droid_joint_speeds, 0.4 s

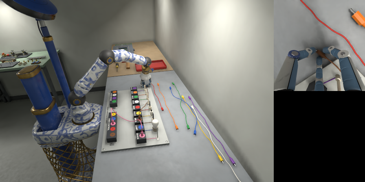R joints -11 39 18 80 7 58 98, 545 280 17, -6 30 -95, 21 -93 -31, 24, tips 0 -20 147, 18 9 146, -17 9 146. Torso joints 433. Base. Camera 412 -934 702, 4 85 -52, 99 -9 -7

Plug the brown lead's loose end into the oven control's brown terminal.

[0.00, 0.01, 0.00, 0.01, 0.00, -0.01, -0.01, 0.85, 0.000, -0.004, 0.000, -0.015, -0.007, 0.000, 0.013, -0.008, 0.000, -0.001, 0.000, 0.000, 0.000]
